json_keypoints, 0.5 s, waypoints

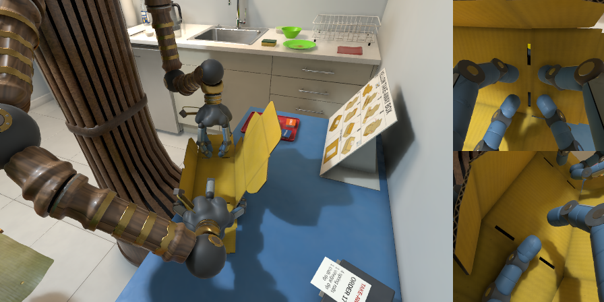R 540 -286 816, -39 80 -46, 91 39 -10, 162, tips 0 -86 180, 45 0 179, 7 95 179, 8 -1 162. L 462 -77 840, 10 -24 -97, -91 37 -18, 40, tips 0 30 179, 30 0 179, 0 -30 179, -30 0 179. Base. Camera 802 -721 1408, -33 71 -62, 92 39 -3
{"right": {"points": [587.3, -381.5, 871.7, 457.1, -321.6, 825.8, 623.1, -250.3, 807.2], "thumb": [0.0, -85.9, 179.7], "index": [44.8, 0.0, 178.8], "middle": [7.3, 95.3, 178.7], "ring": [8.1, -0.6, 161.6]}, "left": {"points": [450.6, -48.1, 955.5, 434.9, -65.6, 834.1, 489.6, -87.8, 845.1], "thumb": [0.0, 30.1, 179.0], "index": [30.0, 0.0, 179.0], "middle": [0.1, -29.6, 179.1], "ring": [-29.7, 0.1, 178.8]}, "base": [0.0, 0.0, 0.000]}

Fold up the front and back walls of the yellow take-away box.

{"right": {"points": [585.9, -380.8, 867.5, 462.6, -316.3, 822.0, 615.9, -250.3, 808.4], "thumb": [0.0, -83.3, 180.1], "index": [45.6, 0.0, 178.7], "middle": [11.8, 85.4, 179.7], "ring": [0.9, 3.0, 166.0]}, "left": {"points": [488.8, -143.4, 937.5, 464.6, -140.3, 816.3, 519.6, -163.5, 819.4], "thumb": [0.0, 29.9, 178.9], "index": [30.2, -0.1, 178.8], "middle": [0.1, -29.8, 179.2], "ring": [-30.2, -0.1, 178.4]}, "base": [0.2, 0.3, 0.000]}
